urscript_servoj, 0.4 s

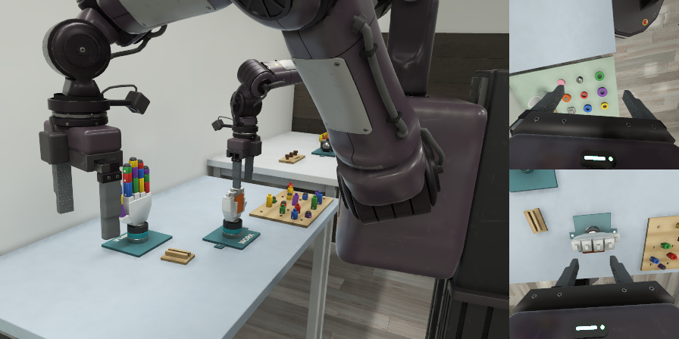R joints 145 54 -136 119 -78 26 -26, 417 -274 172, 0 0 -100, -14 -99 0, 58. L joints 160 43 -147 105 -81 43 -163, 443 310 270, 0 0 -100, -91 41 0, 110. Torso joints 626. Base. Camera 98 725 466, 27 -93 -24, -96 -29 5
servoj([2.5346, 0.9414, -2.3686, 2.0760, -1.3575, 0.4609, -0.4596]) # right
rq_move(121) # right
servoj([2.7956, 0.7518, -2.5623, 1.8333, -1.4084, 0.7500, -2.8508]) # left
rq_move(0) # left
set_torso([0.626])
set_base([0.000, 0.000, 0.0000])

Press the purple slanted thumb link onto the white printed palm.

servoj([2.5519, 0.9341, -2.3550, 2.0661, -1.3816, 0.4883, -0.4692]) # right
servoj([2.7949, 0.7514, -2.5622, 1.8325, -1.4081, 0.7501, -2.8511]) # left
set_base([0.000, 0.000, 0.0002])
